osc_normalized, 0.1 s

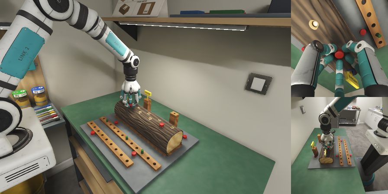R 609 95 134, 0 0 -100, 0 100 0, 29, tips 0 -23 146, 22 -7 146, 13 18 146, -14 18 146, -22 -7 146. Base. Camera 132 -538 561, 62 66 -43, 74 -67 4

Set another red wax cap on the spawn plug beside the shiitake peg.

[0.028, -0.046, 0.048, 0.000, 0.000, 0.000, 0.60, 0.000, 0.000, 0.000, 0.000, 0.000, 0.000, 0.000, 0.000, 0.000, 0.000, 0.000, 0.000, 0.000, 0.000, 0.000, 0.000, 0.000, 0.000]
